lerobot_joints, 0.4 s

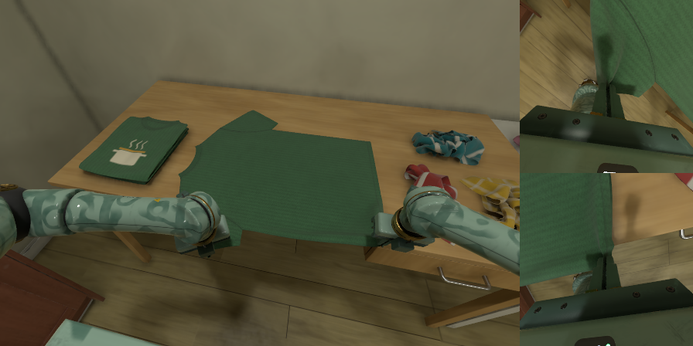R joints 55 49 -75 105 77 -89 84, 456 -242 854, 21 0 -98, -1 -100 0, 3. L joints 54 47 -86 124 76 -109 146, 351 199 854, 18 12 -98, 53 -85 -1, 4. Torso joints 374. Base. Head 12 48. Camera 129 16 1409, 66 14 -74, 21 -98 0
{"right_j1.pos": 55.0, "right_j2.pos": 49.0, "right_j3.pos": -74.8, "right_j4.pos": 105.5, "right_j5.pos": 76.9, "right_j6.pos": -89.4, "right_j7.pos": 84.2, "right_grip.pos": 3, "left_j1.pos": 54.5, "left_j2.pos": 46.6, "left_j3.pos": -85.6, "left_j4.pos": 124.1, "left_j5.pos": 76.0, "left_j6.pos": -108.7, "left_j7.pos": 145.5, "left_grip.pos": 4, "t1.pos": 374.1, "forward.pos": 0.0, "left.pos": 0.0, "turn_left.pos": 0.0, "pan.pos": 11.9, "tilt.pos": 47.9}

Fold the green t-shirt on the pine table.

{"right_j1.pos": 56.2, "right_j2.pos": 48.0, "right_j3.pos": -74.7, "right_j4.pos": 103.5, "right_j5.pos": 79.2, "right_j6.pos": -90.6, "right_j7.pos": 83.4, "right_grip.pos": 0, "left_j1.pos": 55.9, "left_j2.pos": 46.8, "left_j3.pos": -85.0, "left_j4.pos": 124.3, "left_j5.pos": 78.6, "left_j6.pos": -109.3, "left_j7.pos": 144.3, "left_grip.pos": 5, "t1.pos": 374.1, "forward.pos": 0.2, "left.pos": 0.0, "turn_left.pos": 0.0, "pan.pos": 12.1, "tilt.pos": 47.9}
